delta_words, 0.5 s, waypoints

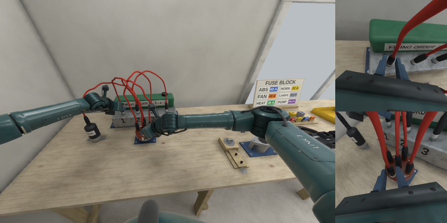R -117 401 406, -60 64 47, 62 0 79, 25. L -276 366 552, 11 65 75, 99 1 -15, 24. Base. Camera 501, 0 58 82, 100 0 0

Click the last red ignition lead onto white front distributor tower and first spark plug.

R right 8 up 7 near 8 tipright 1 close 1 L left 3 up 2 near 16 tipnear 1 B500500500
